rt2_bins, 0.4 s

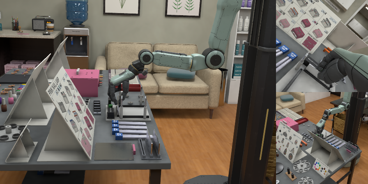R 619 23 77, 5 -2 -100, 100 4 5, 0, tips 19 46 148, 31 66 150, 8 65 149, -13 52 67. Base. Camera 676 1608 577, -10 -96 -27, -100 9 4

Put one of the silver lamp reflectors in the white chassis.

0 128 126 127 132 128 126 255 128 128 128 128 128 128 128 128 128 128 128 128 128 128 128
